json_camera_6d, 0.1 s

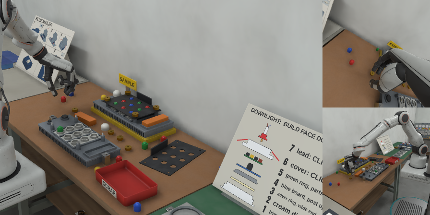R -435 -71 2101, -1 92 40, 88 -18 43, 30, tips 21 41 176, 34 92 178, 9 92 178, -14 57 93, -30 55 84. Base. Camera 909, 1 -91 -41
{"arm": {"position": [-0.435, -0.071, 2.101], "rotation": [-0.467, -0.358, 0.808, 0.884, -0.175, 0.433], "gripper": 0.030, "thumb": [0.021, 0.041, 0.176], "index": [0.034, 0.092, 0.178], "middle": [0.009, 0.092, 0.178], "ring": [-0.014, 0.057, 0.093], "little": [-0.030, 0.055, 0.084]}, "base": [0.000, 0.000, 0.000]}

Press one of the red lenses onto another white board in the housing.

{"arm": {"position": [-0.442, -0.091, 2.152], "rotation": [-0.469, -0.370, 0.802, 0.883, -0.184, 0.431], "gripper": 0.031, "thumb": [0.022, 0.041, 0.176], "index": [0.034, 0.092, 0.178], "middle": [0.009, 0.092, 0.178], "ring": [-0.014, 0.057, 0.093], "little": [-0.030, 0.056, 0.084]}, "base": [0.000, 0.000, 0.000]}
